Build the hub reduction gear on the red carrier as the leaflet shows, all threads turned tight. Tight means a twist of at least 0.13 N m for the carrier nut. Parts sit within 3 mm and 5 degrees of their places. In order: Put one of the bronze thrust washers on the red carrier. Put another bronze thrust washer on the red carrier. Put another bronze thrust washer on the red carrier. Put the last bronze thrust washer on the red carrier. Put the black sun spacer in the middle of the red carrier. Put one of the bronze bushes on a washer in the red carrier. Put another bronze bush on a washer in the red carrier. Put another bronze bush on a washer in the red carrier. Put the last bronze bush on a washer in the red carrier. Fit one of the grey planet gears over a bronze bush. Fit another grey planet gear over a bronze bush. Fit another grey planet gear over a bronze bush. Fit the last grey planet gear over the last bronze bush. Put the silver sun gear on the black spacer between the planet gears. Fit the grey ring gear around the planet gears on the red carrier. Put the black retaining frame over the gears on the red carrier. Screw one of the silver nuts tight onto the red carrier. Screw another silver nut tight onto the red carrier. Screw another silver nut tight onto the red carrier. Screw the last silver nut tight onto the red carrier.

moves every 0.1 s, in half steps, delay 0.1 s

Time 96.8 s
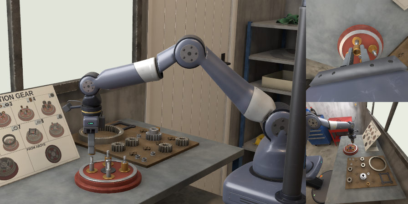C514 R452642636500600500493500600023e530553627

R503528500
R503530500
R501530501
R501530501
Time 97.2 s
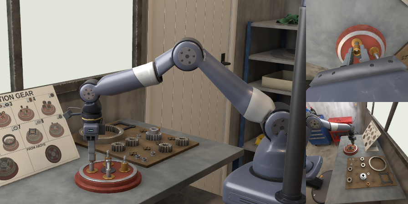C514 R452649636500600500493500600023e528556628

R503530500
R503528503
R503518503
R504512501
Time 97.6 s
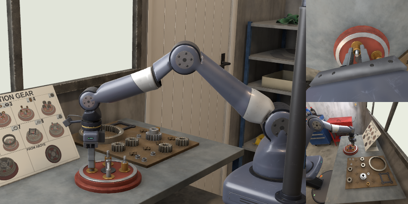C514 R452655636500600500493500600023e527558628

hold
hold
hold
R504498504500500500510
hold
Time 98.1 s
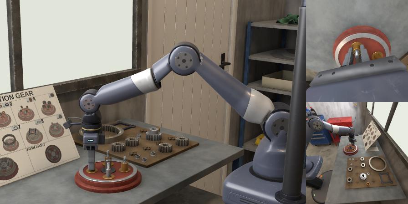C514 R452656636500600500493500600023e526558628

hold
hold
hold
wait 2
R503476500
